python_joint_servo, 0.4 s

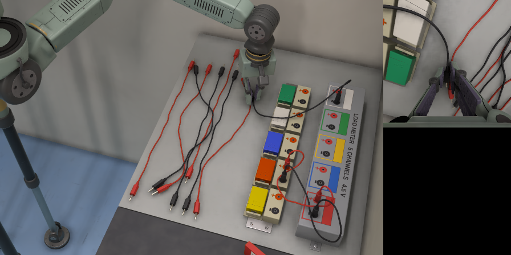R joints -51 105 104 82 73 79 57, 802 122 21, -1 1 -100, -99 -11 0, 13. Torso joints 620. Base. Camera 621 -873 1084, 1 64 -77, 100 -2 -1
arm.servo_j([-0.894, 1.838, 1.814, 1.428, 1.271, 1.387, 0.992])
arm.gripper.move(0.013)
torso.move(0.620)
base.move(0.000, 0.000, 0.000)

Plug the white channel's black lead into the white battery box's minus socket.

arm.servo_j([-0.939, 1.818, 1.753, 1.408, 1.203, 1.387, 1.036])
arm.gripper.move(0.010)
